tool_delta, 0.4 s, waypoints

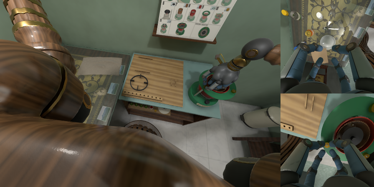R 462 547 317, 0 100 0, 79 0 -61, 27, tips 0 -23 179, 23 -1 179, 1 23 179, -24 1 179. L -694 345 169, -1 100 0, 69 0 72, 50, tips 0 35 179, 35 0 178, 0 -34 179, -35 0 179. Base. Camera 1556, 0 91 42, 100 0 0

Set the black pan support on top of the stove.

R492469489500500479541t500477500i523501500m499522500r478499500 L500500500500500500501t500500500i500500500m500500500r501500500 B500500500
